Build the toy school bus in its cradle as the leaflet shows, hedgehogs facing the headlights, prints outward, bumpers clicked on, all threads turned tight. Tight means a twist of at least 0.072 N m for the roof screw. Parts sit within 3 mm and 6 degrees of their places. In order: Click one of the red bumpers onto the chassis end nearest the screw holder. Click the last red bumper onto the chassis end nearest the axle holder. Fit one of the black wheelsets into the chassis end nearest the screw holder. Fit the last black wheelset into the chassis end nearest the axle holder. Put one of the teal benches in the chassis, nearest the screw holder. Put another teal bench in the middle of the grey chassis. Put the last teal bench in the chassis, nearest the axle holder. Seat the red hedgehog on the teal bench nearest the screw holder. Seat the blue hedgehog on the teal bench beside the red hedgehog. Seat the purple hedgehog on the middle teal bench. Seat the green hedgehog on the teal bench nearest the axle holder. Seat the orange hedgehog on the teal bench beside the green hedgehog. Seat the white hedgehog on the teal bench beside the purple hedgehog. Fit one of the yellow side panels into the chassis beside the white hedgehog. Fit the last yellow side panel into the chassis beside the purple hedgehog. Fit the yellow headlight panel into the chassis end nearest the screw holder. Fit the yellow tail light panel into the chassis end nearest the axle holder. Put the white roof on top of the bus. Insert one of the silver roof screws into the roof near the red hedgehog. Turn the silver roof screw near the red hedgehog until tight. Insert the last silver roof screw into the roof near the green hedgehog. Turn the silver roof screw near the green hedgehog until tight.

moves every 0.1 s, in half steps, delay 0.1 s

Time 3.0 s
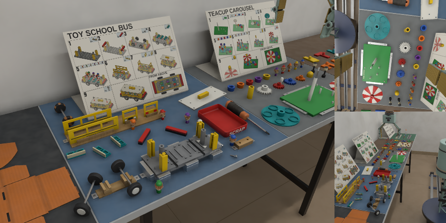C532 R615574503500600500450500586176e646394441

hold
B505500500
B515500500
B526501500
B527501500
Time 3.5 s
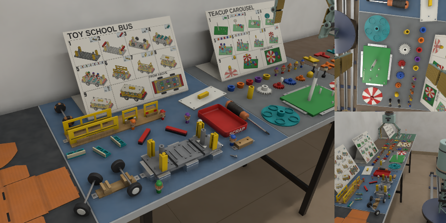C532 R611574501500600500450500586176e644394440

B518500500
hold
hold
hold
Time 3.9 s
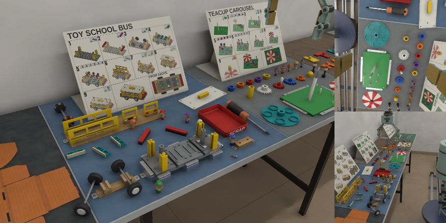C532 R606574497500600500450500586176e637394435

hold
hold
R488498493500498500460
R471498487500494500460
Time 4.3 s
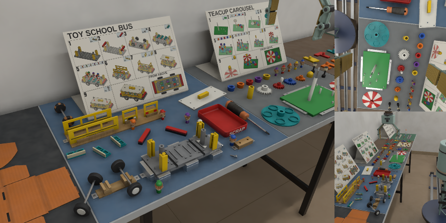C532 R606574498500600500450500586176e638394436

R444496473500490500460
R422494463500486500500
R405492454500482500500
R397490452499480502500
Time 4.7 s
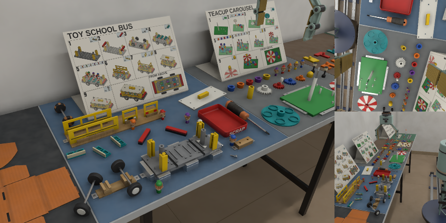C532 R593573492501600501443500582176e632394432

R394490448499480502500
R392490447498480504460
R392492447498480504460
R393492450497480505460
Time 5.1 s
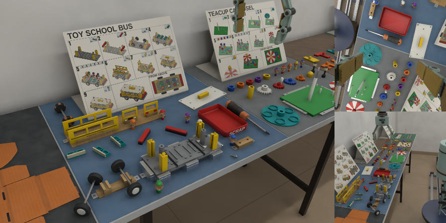C532 R570571481502600501431500572129e620394424

R391492449497480505462
R391492449498480504500
R392494447496480503500
R391496449498480504500
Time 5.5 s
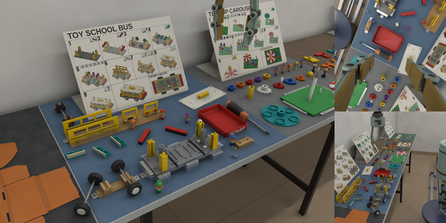C532 R548569470502600501421501562084e608397417

R393496450497480505500
R394496448497480505500
R403498453498482504500
R413502458498484504500
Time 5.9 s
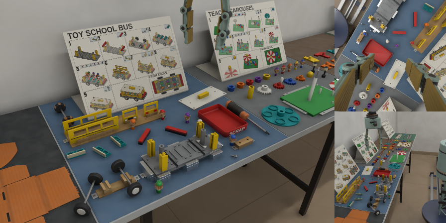C532 R525568459502600501413501549084e596401411

R435502470498488504500
R459500483498492504500
R481500492
R495500497
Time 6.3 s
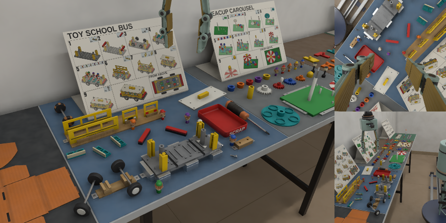C532 R513568454502600500409501542084e588405408

hold
hold
hold
hold
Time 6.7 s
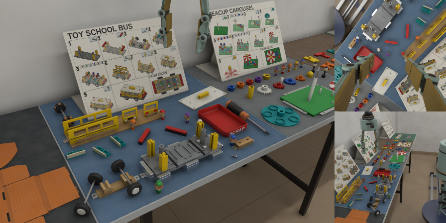C532 R513568453501600500409500542084e588405408

R500506500
R500516500e502514501
R500526500e503528499
R500536500e503538499
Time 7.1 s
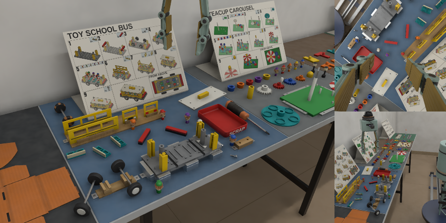C532 R513570453500600500409500542084e588406408

R500544500e500542500
R500554500e496546503
R500552500e496546503
R500544500e500542500
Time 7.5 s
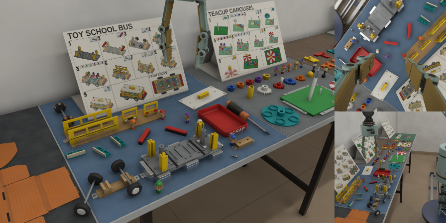C532 R513580453500600500409500542084e588415408

R500542500e503540499
R500542500e503542499
R500544500e503542499
R500544500e500544500
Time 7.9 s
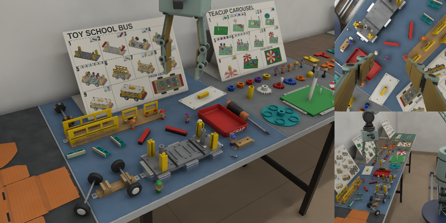C532 R513590453500600500409500542084e587425408

R500542500e503542499
R500542500e503542499
R500542500e503542499
R497544501e500542500
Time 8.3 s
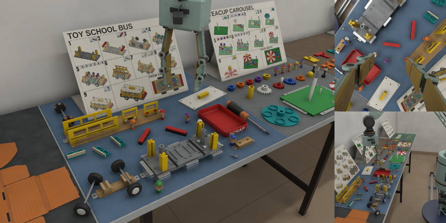C532 R513599453500600500409500542084e588434408

R500542500e500542500
R500542500e503540499
R500542500e503542499
R500544500e500544500
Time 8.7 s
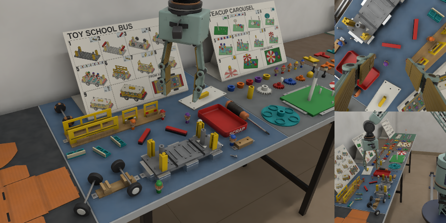C532 R513608453500600500409500542084e587443408

R500544500e500542500
R500542500e503540499
R500538500e504540497
R500532500e506538497
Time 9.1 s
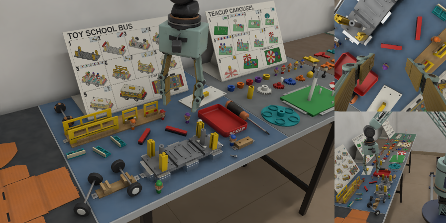C532 R513617453500600500409500542084e587452408

R500522500e506526497
R500510500
hold
hold
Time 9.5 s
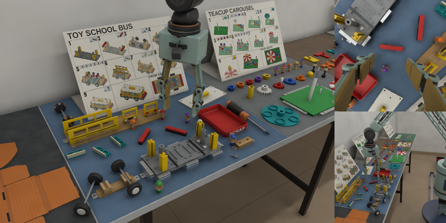C532 R513620454500600500409500542084e588458408

hold
hold
R498508492
R494520486499498502500
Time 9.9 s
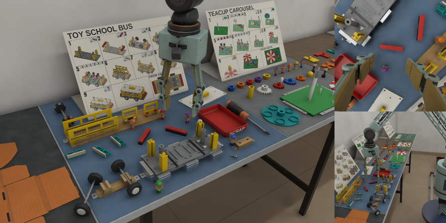C532 R513621453500600500409500542084e588458408

R492536480
R492548480
R493552487502500501500
R497550496
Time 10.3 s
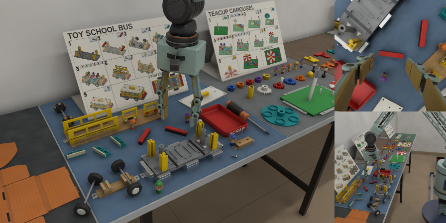C532 R511629449500600500409500542084e585460408

R500536500
R500526500
hold
R500504500
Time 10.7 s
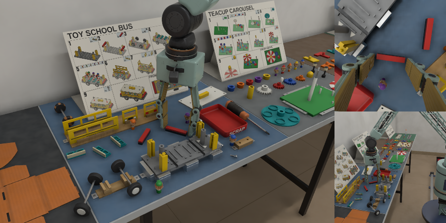C532 R511636449500600500409500542084e581464409

hold
R500500500500500500479
hold
hold
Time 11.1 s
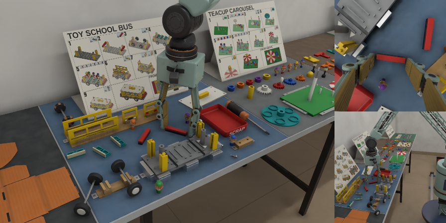C532 R511636449500600500409500542080e581464409

hold
hold
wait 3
R500488500
R500470500
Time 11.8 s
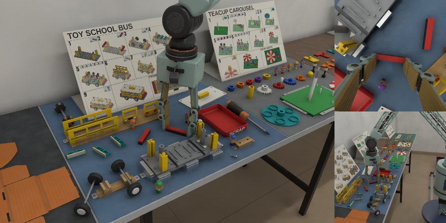C532 R511636449500600500409500542071e581464409

R503438499
R507416495498504499500
R526404480498516499500
R547414464498530499500
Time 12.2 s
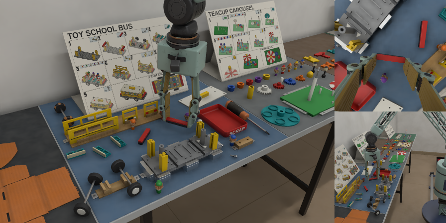C532 R512624449499600500410499543071e586458406

R569442446499544497500
R587472435497554496500
R588494433497556496500
R578500439497550496500
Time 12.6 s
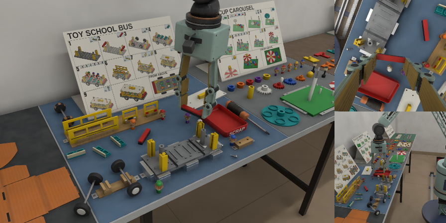C532 R525612439498600501426498567071e601445397

R554508459496534495500
R530516478496518495500
R511514492
hold
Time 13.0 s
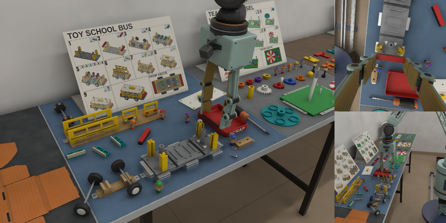C532 R537613430498600501446498584071e607440392

hold
hold
R500512500
R500526500
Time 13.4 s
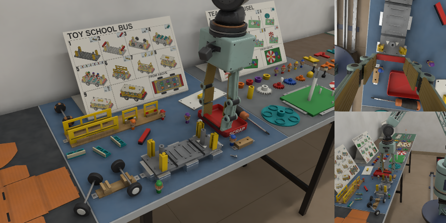C532 R537613429500600500447500585071e606440392

R500540500
R503548499
R500548500
R500544500
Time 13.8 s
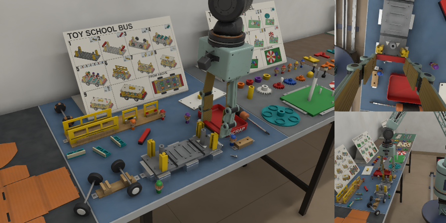C532 R537621429500600499447500585071e602444395

R500532500
R500522500
R501514498
R500514500
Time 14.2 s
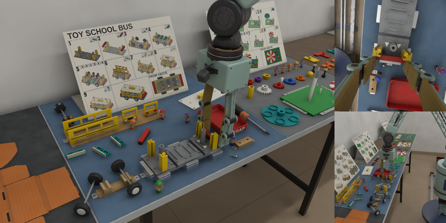C532 R537628429500600500447500585071e597447397

R500514500
R500518500
hold
hold
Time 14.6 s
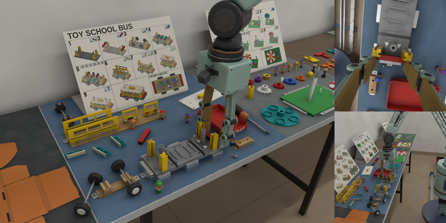C532 R537629429499600500447500585071e597447397

R500514500
R500508500
R500502500
R500496500
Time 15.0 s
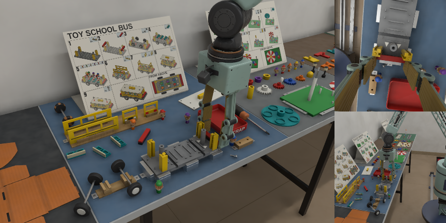C532 R537629429499600500447500585071e597447397

hold
R500496500
hold
hold
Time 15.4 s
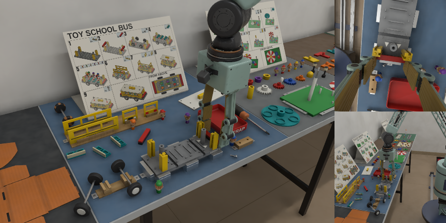C532 R537628429500600500447500585071e597447397

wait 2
R500502500
R500504500500500500510
R500504500500500500509
hold
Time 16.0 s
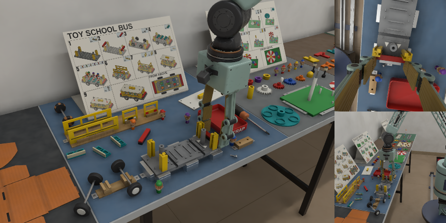C532 R537629429500600500447500585073e597447397

hold
R500498500
R500488500
R500472500
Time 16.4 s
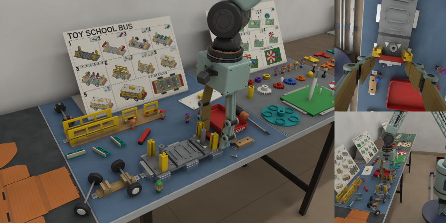C532 R537629429500600500447500585080e597447397

R500444500
R500420500
R496402500500502500500
R485400503500506500504
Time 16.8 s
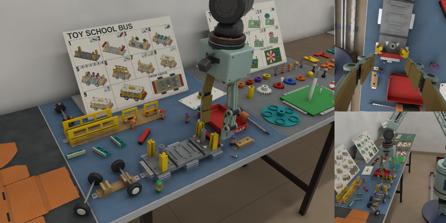C532 R537618429499600500447499585080e604442393

R452420509498522499500
R417450515499538497500
R394482520499548497500
R389496520498550499500
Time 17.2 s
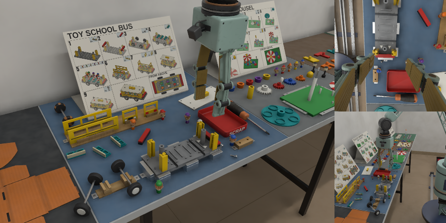C532 R528601431499600501460499592084e608439390

R386502523499552502500
R384506522499552502500
R388510519501550503500
R391518521503548504500
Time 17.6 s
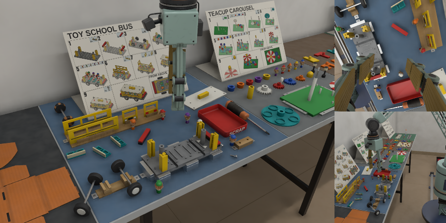C532 R505600436501600499497501600084e592449394

R409532517503540504500
R432546513502530505500
R455560508502520505500
R473564504502512505500
